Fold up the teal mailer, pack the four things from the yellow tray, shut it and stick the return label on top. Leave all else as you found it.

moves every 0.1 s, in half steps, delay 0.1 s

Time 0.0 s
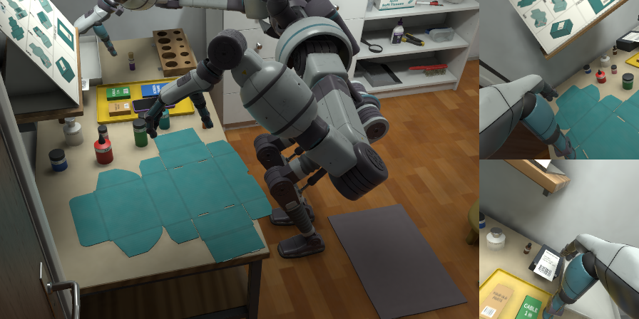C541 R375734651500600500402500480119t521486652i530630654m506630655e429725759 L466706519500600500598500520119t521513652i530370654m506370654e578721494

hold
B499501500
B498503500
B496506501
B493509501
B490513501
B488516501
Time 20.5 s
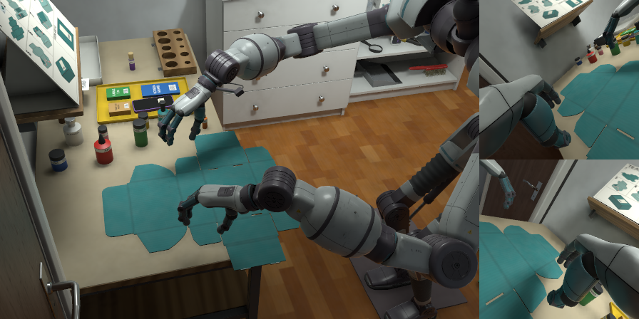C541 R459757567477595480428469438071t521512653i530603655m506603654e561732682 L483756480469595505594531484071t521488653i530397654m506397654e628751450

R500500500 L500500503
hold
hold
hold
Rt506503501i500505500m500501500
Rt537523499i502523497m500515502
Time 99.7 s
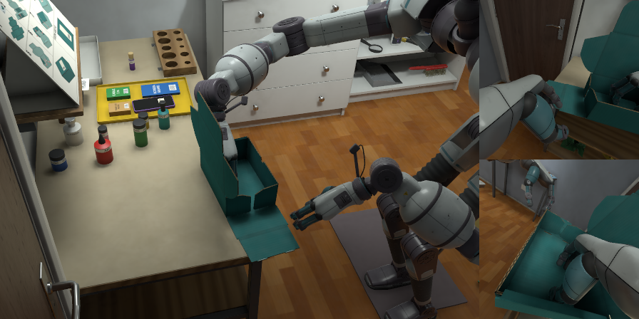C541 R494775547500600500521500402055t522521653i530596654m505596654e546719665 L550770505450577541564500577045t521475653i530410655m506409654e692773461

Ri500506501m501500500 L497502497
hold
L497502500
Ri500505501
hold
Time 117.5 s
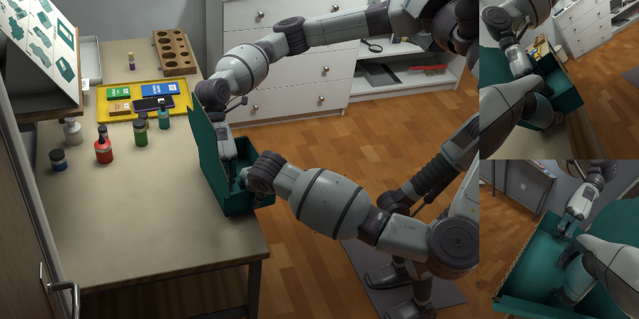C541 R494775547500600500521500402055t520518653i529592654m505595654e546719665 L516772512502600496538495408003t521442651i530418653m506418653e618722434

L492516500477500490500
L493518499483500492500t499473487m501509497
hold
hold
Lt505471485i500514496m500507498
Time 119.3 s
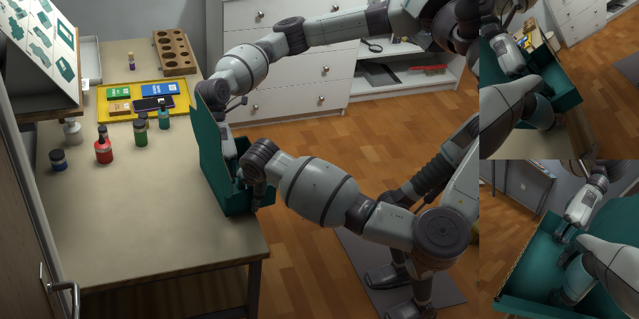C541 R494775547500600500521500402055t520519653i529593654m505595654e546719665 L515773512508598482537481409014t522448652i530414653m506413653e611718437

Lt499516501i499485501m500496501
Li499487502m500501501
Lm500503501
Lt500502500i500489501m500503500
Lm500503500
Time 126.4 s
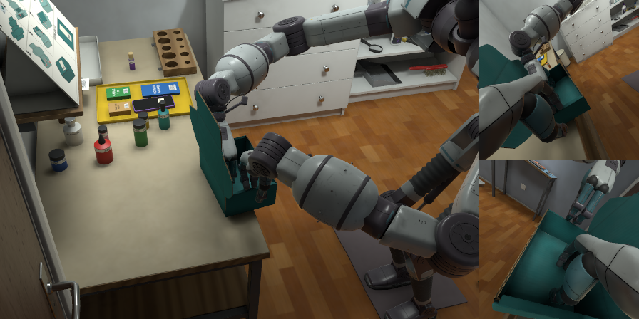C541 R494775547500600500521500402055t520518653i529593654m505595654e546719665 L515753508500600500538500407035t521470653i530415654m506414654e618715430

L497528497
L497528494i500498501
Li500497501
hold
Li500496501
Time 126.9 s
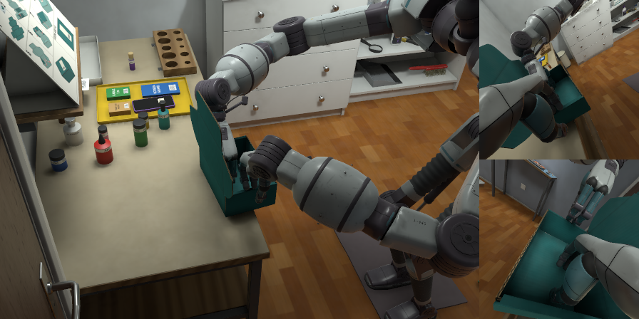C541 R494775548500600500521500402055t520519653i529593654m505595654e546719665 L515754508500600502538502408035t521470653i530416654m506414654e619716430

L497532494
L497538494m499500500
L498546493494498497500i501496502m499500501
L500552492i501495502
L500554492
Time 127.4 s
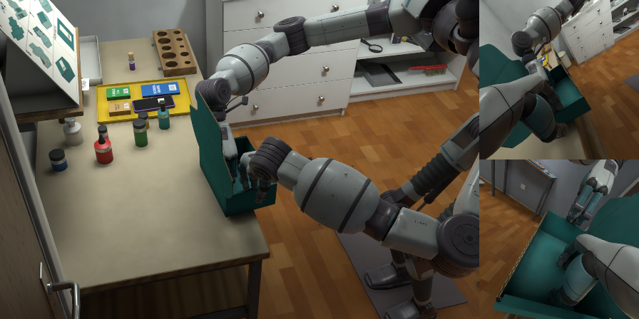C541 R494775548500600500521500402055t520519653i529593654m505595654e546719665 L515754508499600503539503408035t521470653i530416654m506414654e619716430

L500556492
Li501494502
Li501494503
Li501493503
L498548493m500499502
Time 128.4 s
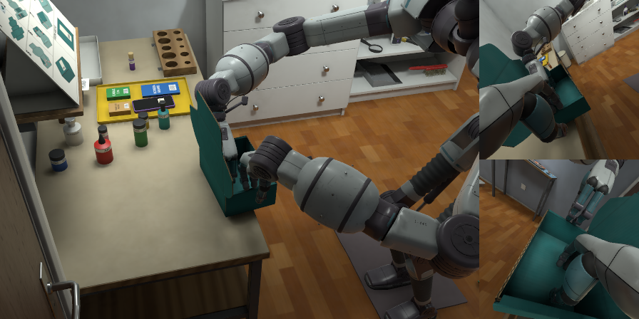C541 R494775547500600500521500402055t520518653i530593654m505595654e546719665 L515753508500600502539502408038t521470653i530410657m506413655e619716430

L496510502i500504498m500499500
L496522499i500505498
L498526496
L498524496m500499501
Li500501500
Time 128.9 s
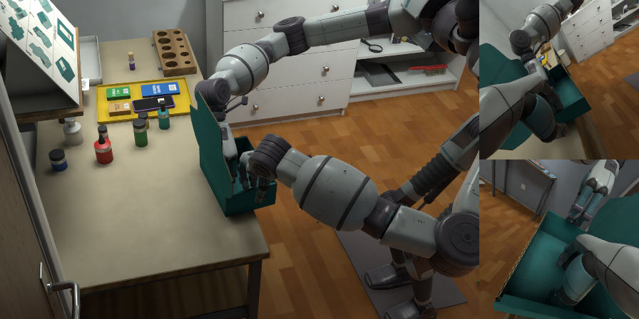C541 R494775548500600500521500402055t520519653i529593654m505595654e546719665 L515754509499600501539501408036t521470653i530413655m506414653e618715430

hold
Lm500498502
L497528494
L498536493m500498503
L500544492m500497503
L500554489i499500500
L501558487m500496504
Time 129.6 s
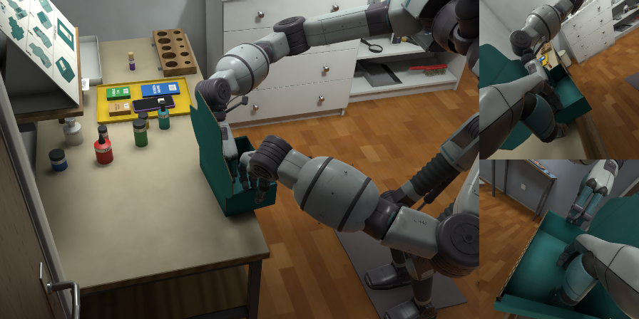C541 R494775548500600500521500402055t520519653i529593654m505595654e546719665 L515754509498600502539502408035t521470653i530414655m506415653e619716430

hold
Lm500496505
Lm500495506
hold
L498546490t500504500i500495500m500490506
L498528493m500488506
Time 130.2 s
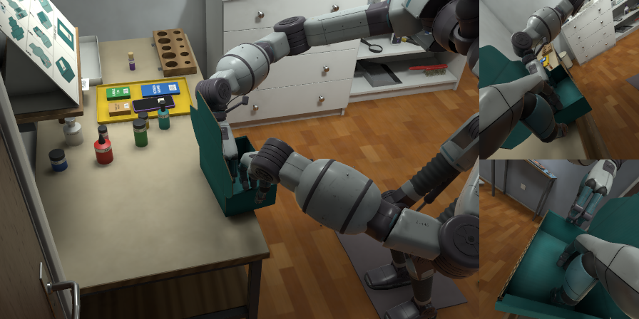C541 R495775548500600500521500402055t519519653i529594654m505595654e546719665 L515755509497600503538505408035t521470653i530414654m506415652e620717430

L497510492495496490500i500494500m500488506
L497496492501490490500i500498500m499488506
L498486487508478488500
L498480479518462487500i500502500m499494502e532492477
L502478469526450486500m500505497e553496470
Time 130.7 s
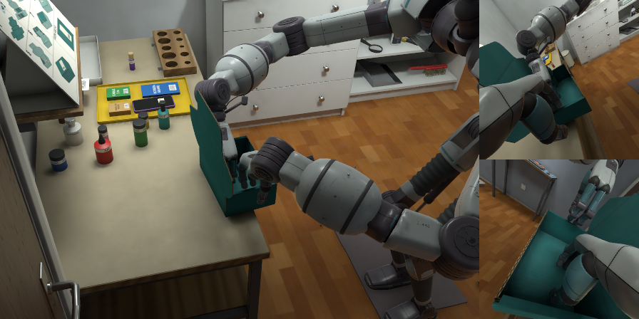C541 R494775547500600500522500402055t520518653i530593654m505595654e546719665 L516752507503600507549505413048t521474653i530408654m505402659e623715428

L504482463532444486500m501507496e568502467
L506484462536442487500m501507496e575502469
L506486462536440487500
L507488463535438486500
L508486464535440486500
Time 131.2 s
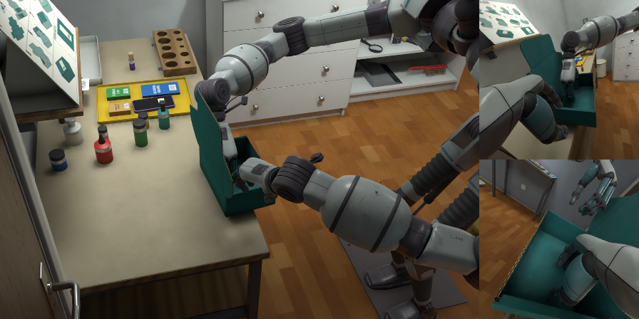C541 R494775547500600500522500402055t520518653i530593654m505595654e546719665 L517746500504594535584516447044t521474653i530410654m506409655e637715421

L508488464536440487500
L508488464536440487500
L507488466535440486500
L506488467535440486500e560480482
L494488465534448490500
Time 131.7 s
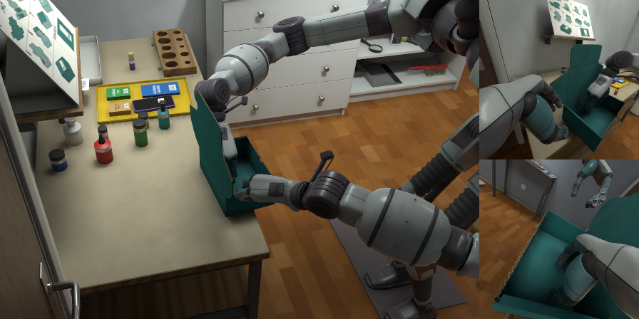C541 R494775547500600500522500402055t520518653i530593654m505595654e546719665 L519740492488578561599511504044t521474653i530410654m506410655e656712414

L473490461531458493500
L439492457528472496500
L406494454524484500500
L385498454520494505500
L374500454516498506500e412532533
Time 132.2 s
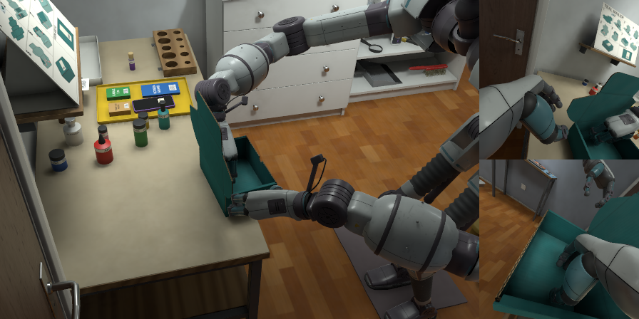C541 R494775547500600500521500402055t520519653i530593654m505595654e546719665 L508736482470561574593500538044t521474653i530410654m506410655e657714415

L391502492512498505500
L422504558
L455510584
L480506555
hold
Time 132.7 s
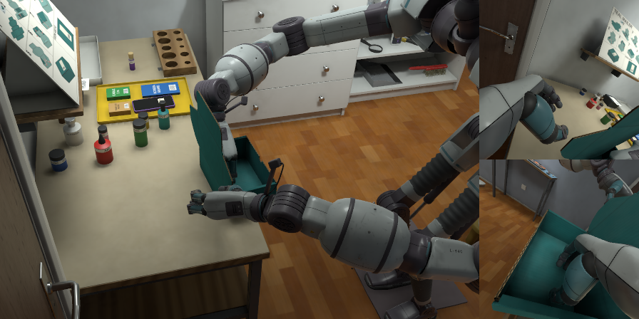C541 R494775547500600500522500402055t521519653i530593654m505595654e546719665 L485735488468553578592499538044t521474653i530410654m506410655e636723425

L497504497
hold
hold
hold
L494506500
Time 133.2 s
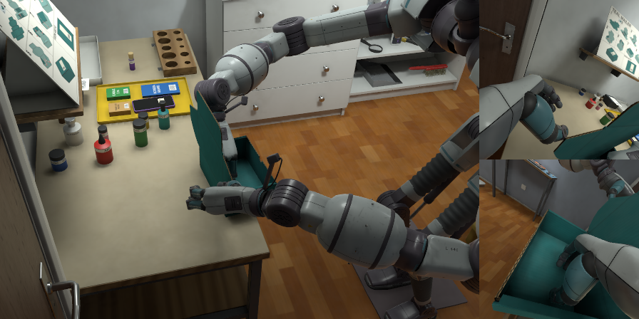C541 R494775547500600500522500402055t520518653i530593654m505595654e546719665 L485735488467553578592500539044t521474653i530410654m506410655e636723425

L494506500
hold
hold
L523502513
L549502526e539494481
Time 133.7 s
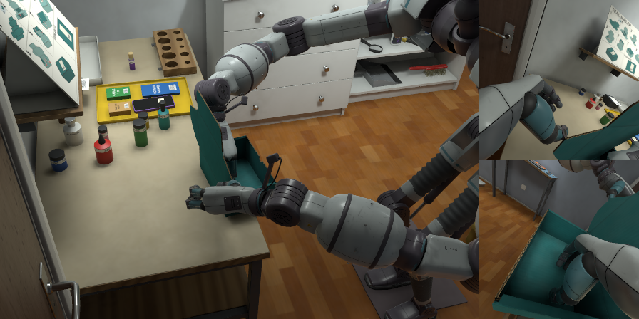C541 R494775547500600500522500402055t521518653i530593654m505595654e546719665 L487735490467553578592500539044t521474653i530410654m506410655e637723424

L558504537
L549504545
L535506557t501501501
L521506563t501502501
L503506568t502504501
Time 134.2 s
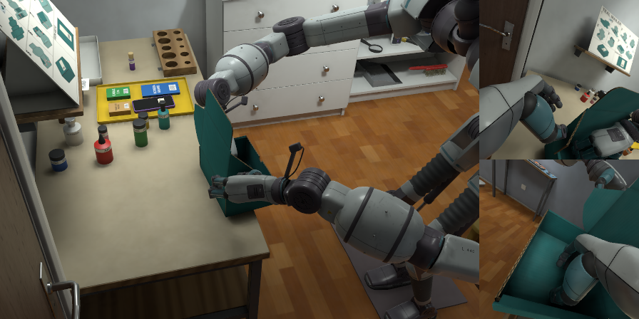C541 R494775547500600500522500402055t520518653i530593654m505595654e546719665 L499735500467554578592500539041t520471653i530410654m506410655e645724422

L483504569t502506501
L463504564t503506501e449524532
L454504553
L466504531
L482504511500500500500t502500500
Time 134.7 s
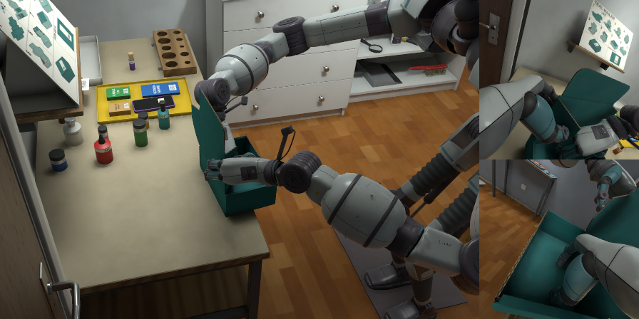C541 R494775547500600500522500402055t520519653i530593654m505595654e546719665 L493735516468553578592499538047t522477654i530410654m506410655e634730430

hold
Lt501498499
hold
Lt501497499
hold
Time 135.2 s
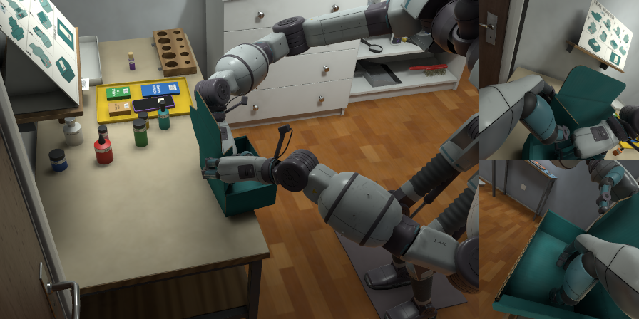C541 R494775547500600500522500402055t520518653i530593654m505595654e546719665 L493735516468554578592500538046t522476653i530410654m506410655e634731430

Lt500500501i500501500m500502500
L496504502t499501500i500504500m500505500
L494504503
L492504503i500504500m500505500
L490504505i500504500m500505500
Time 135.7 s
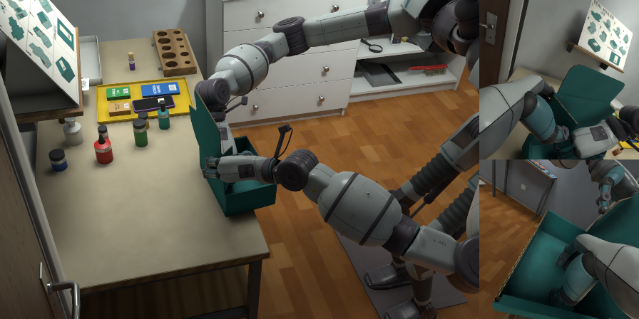C541 R494775547500600500522500402055t520518653i530593654m505595654e546719665 L493735516468553578592500538042t521476653i530414654m506414655e634731430

Li500504500m500505500
L493504505i500504500m500505500
L492504503i500504500m500505500
L490504505i500504500m500505500
L493506505i500504500m500505500
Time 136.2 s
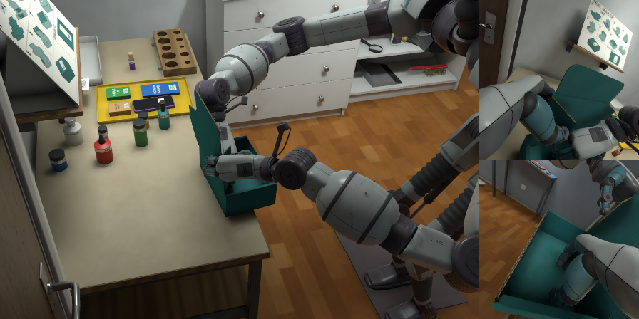C541 R494775547500600500522500402055t520518653i530593654m505595654e546719665 L492735517468553578592500538036t521477653i530420654m506421655e632731431

L493506505i500504500m500501499
L493504505i500504500
L492504503i500504500m500499500
L492504503t501498500i500499500
L492504503t502485498i500506498m500503499
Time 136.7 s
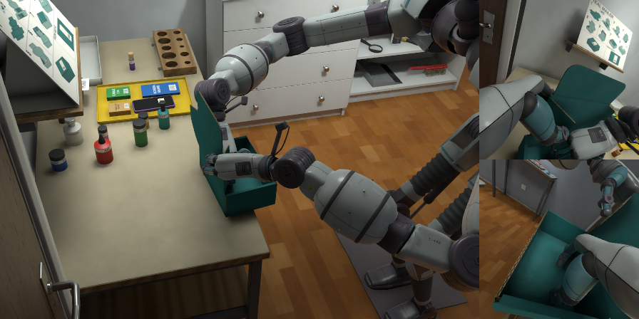C541 R494775547500600500522500402055t520518653i530593654m505595654e546719665 L491735519468553578592500538033t520477653i530425655m506423654e631732432

Lt503472494i500514495m500508497
Lt504464490i500521492m500511495
Lt502474492
Lt501484495i499518493m500508498
Lt500490498i499514495m500505499
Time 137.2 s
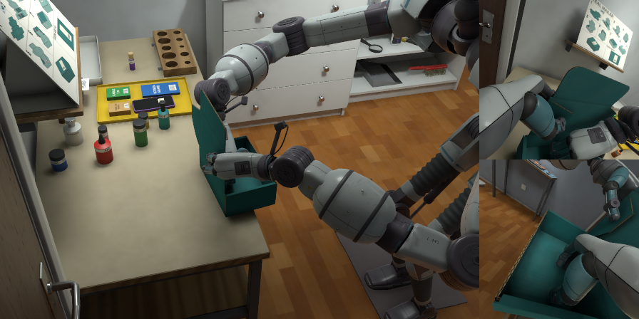C541 R494775547500600500522500402055t520519653i530593654m505595654e546719665 L490735519468554578592500538005t522457650i530432652m506431651e631732433

Lt500487497i499516494m500506499
Lt500489497i499512495m500504499
Lt501485496i499516495m501508499
Lt501484496m501508498
hold
L496506502t501479493i499517492m500508496
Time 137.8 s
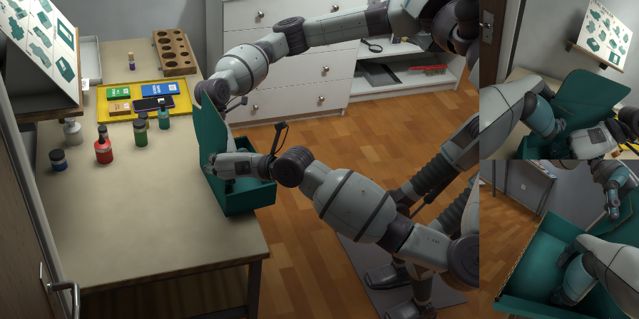C541 R494775547500600500522500402055t520518653i530593654m505595654e546719665 L491735519468553578592500538005t522460652i530435654m506434654e631732432

Lt501482494i499513494m500507497
Lt500494498i500505498m500502499
Lt500501500i501500500m501500500
Li501499500m501499500
Lt500501500i500499500m500499500
Li500499500m500498500
Lt500503500i500497500m500497500
Lt500507500i500490500m500490500
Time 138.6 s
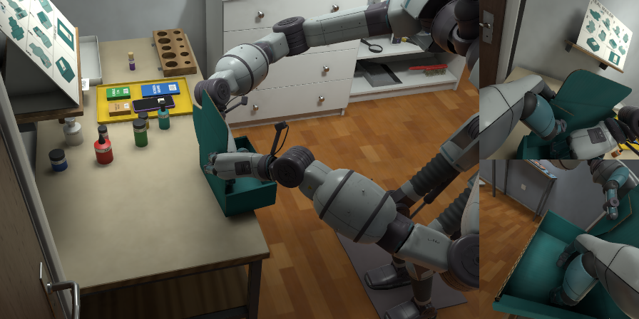C541 R494775547500600500522500402055t520518653i530593654m505595654e546719665 L491735519468553578592500538010t521462652i530433654m506432654e631732432

Lt500512501i500482500m500485500
Lt500516501i499478499m499484501
Lt501517500i500483500m499486500
Lt501514500i500493501m499492501
Lt501509500m500496500
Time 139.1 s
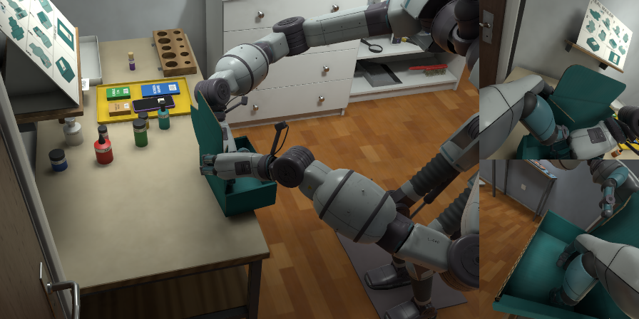C541 R494775547500600500522500402055t520518653i530593654m505595654e546719665 L491735519468553578592500538047t521479653i530411653m506414654e631732432

hold
Lt501500500
Lt500497500
Lt500495500
Lt500494500
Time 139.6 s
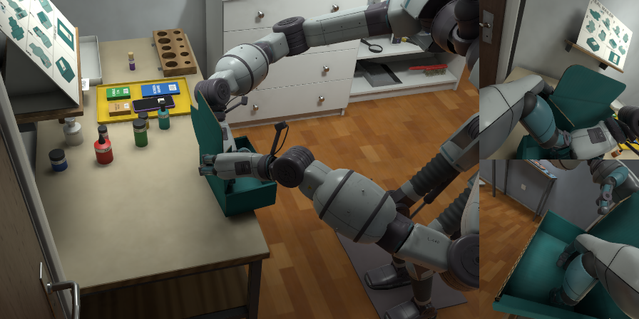C541 R494775547500600500522500402055t520518653i530593654m505595654e546719665 L491735519468553578592500538057t522487653i530410655m506410654e631732432

Lt500493500
Lt500493500
Lt499494500
Lt499495500
hold
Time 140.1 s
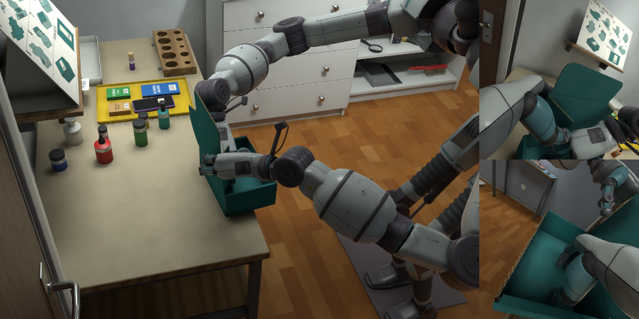C541 R494775547500600500522500402055t520518653i530593654m505595654e546719665 L491735519468553578592500538050t522480653i530410655m506410654e631732433

Lt500497500
L497504497
L504504490
L513504482
L520506475
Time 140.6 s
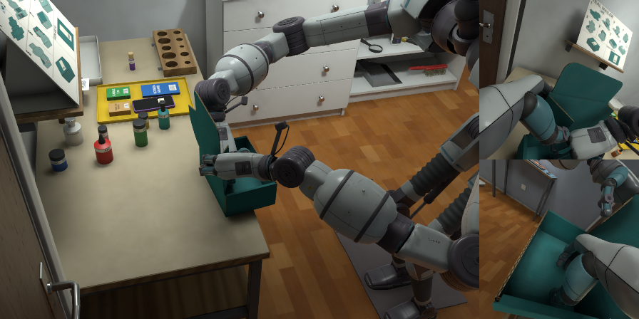C541 R494775547500600500522500402055t520519653i530593654m505595654e546719665 L491735519468554578592500538048t521478653i530410655m506410654e632732432

L527506471
L530506465t500500501
L531506458t500501500
L525504449t500497500e543470469
L518504448t500495499i500503499m500501500e537468472
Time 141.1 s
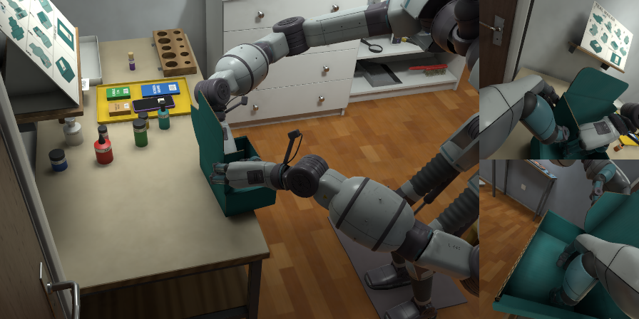C541 R494775547500600500522500402055t520519653i530593654m505595654e546719665 L500736509467553578592500539048t521478654i530409655m506410654e644727424

L507504466t500497500i500501500m500500501e522478482
Lm500499500
Li500499500m500499500
Li500499500
hold
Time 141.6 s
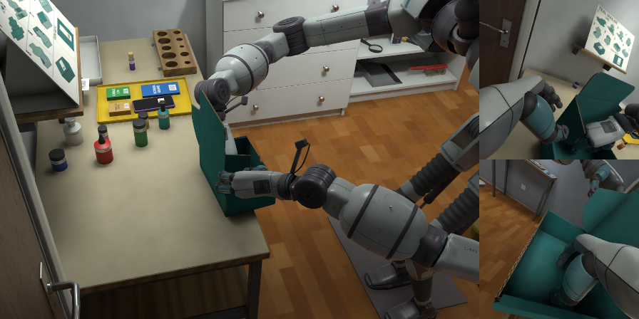C541 R494775547500600500522500402055t520519653i530593654m505595654e546719665 L502736504468553578592500538044t521474653i530411655m506409655e646725422

hold
L496502496
hold
hold
hold
R499510504t501511499i500496500m500496500 L536504484496504502500t500499500i500501500m500501500
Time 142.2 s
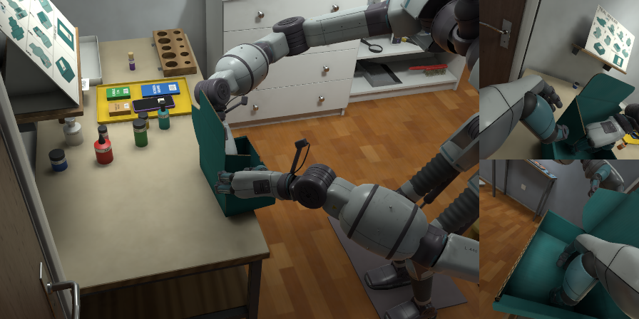C541 R494775547500600500522500402055t520519653i530593654m505595654e546719665 L502735503468553578592500538044t521474653i530410655m506409655e646724422

R497484506t502523496i500488498m501492498 L574504473489508506500t500495499i500503499m500502499
R500450508500498500500t503534492i500479496m501489497 L580502484476518514500t500498500i500502500m500502500
R503414511499496501500t503529492i500481495m501489497 L564500513465528520500t500497500i500502500m500501500
R504398525496494499500t499487503i500508502m500503502e494458527 L548502533456534522500t500493499i500504500m500502500
R500398544490494496500e502462542 L538506541450536525500t500501500i500499500m500501500
